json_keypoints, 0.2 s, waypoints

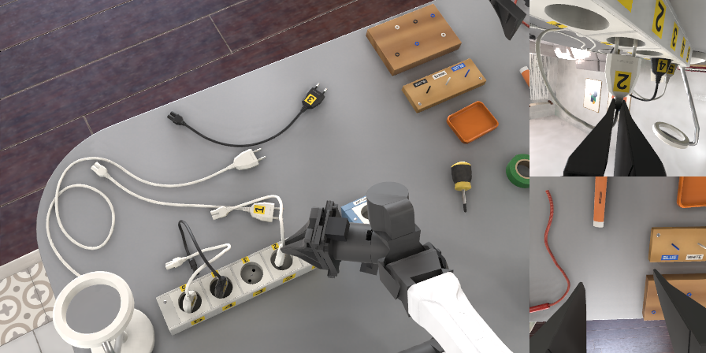R 397 -293 122, 1 3 -100, 4 100 3, 75. L 345 331 108, 74 58 -35, -60 80 7, 8. Camera 142 584 1082, 30 -28 -91, -63 -77 3
{"right": {"points": [396.0, -296.3, 241.7, 395.4, -340.3, 120.4, 399.4, -245.4, 123.2]}, "left": {"points": [256.1, 261.9, 150.2, 336.4, 342.4, 109.4, 352.8, 320.3, 107.4]}}

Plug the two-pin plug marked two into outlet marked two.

{"right": {"points": [396.0, -296.1, 241.7, 395.4, -340.1, 120.4, 399.4, -245.2, 123.2]}, "left": {"points": [255.7, 261.5, 148.5, 338.2, 338.9, 107.4, 350.1, 322.9, 106.0]}}
